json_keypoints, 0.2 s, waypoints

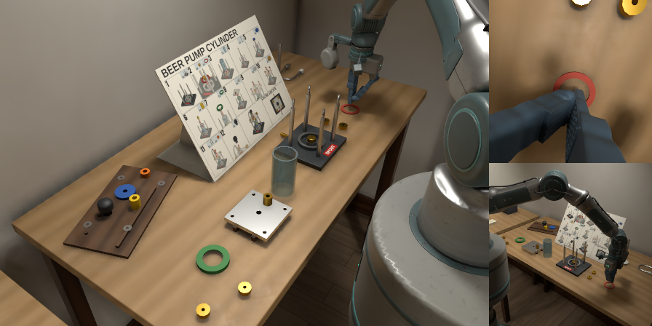R 496 -502 39, -1 0 -100, 99 11 -1, 0. Base. Camera -9 567 695, 52 -58 -62, -75 -66 0
{"arm": {"points": [497.1, -501.7, 159.1, 486.4, -502.7, 39.2, 506.3, -500.4, 39.0]}, "base": [0.0, 0.0, 0.000]}

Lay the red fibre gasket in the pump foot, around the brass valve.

{"arm": {"points": [496.7, -501.2, 155.8, 486.2, -502.5, 35.8, 506.0, -500.1, 35.7]}}
